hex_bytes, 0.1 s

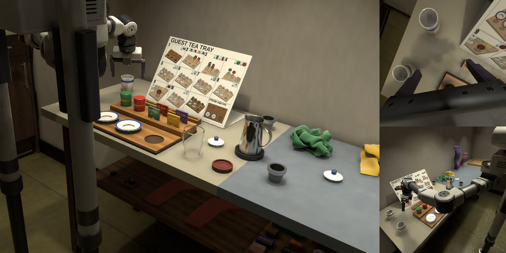R -223 479 1514, -2 95 32, 100 0 7, 110. Base. Camera 611, 3 42 91, 100 -7 0

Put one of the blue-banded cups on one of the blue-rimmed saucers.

93D7EF8A48238717D0000800800800
